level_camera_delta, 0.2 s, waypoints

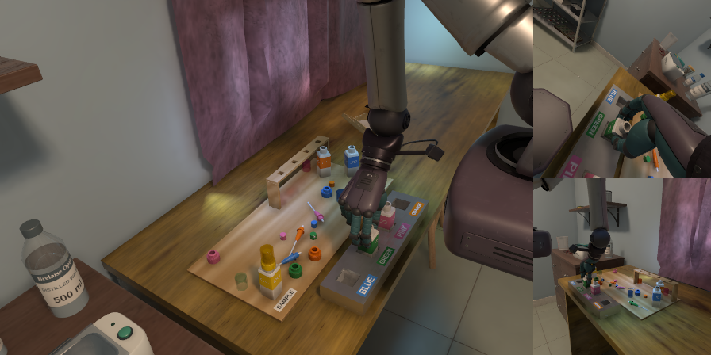R 154 560 630, 1 100 -1, -59 0 -81, 27, tips 15 25 124, 23 67 125, 7 67 125, -10 42 56, -22 42 51. Base. Camera 635, -5 54 84, 100 9 0

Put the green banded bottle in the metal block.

R500502500500500500486t500501500i500500500m500499500r500499500l500500500
